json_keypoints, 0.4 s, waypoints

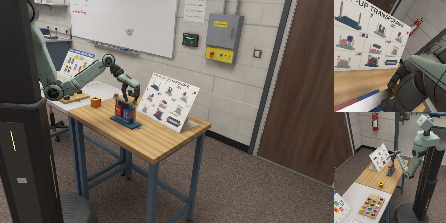R 192 -501 1056, 0 0 -100, 0 -100 0, 18, tips 19 28 149, 21 77 149, 8 53 89, -14 48 79. Base. Camera -1128 -686 1569, 92 -2 -40, 0 -100 7
{"arm": {"points": [192.0, -500.3, 1176.2, 191.8, -481.7, 1056.2, 191.8, -519.9, 1056.3], "thumb": [19.0, 27.7, 148.6], "index": [20.6, 77.3, 149.2], "middle": [8.2, 52.8, 89.4], "ring": [-13.5, 48.4, 79.4]}, "base": [0.0, 0.0, 0.000]}

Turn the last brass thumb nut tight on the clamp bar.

{"arm": {"points": [168.6, -506.6, 1175.5, 168.9, -485.2, 1055.5, 168.9, -528.8, 1055.6], "thumb": [19.1, 27.6, 148.6], "index": [19.1, 87.7, 150.6], "middle": [8.2, 52.8, 89.3], "ring": [-13.5, 48.5, 79.3]}}
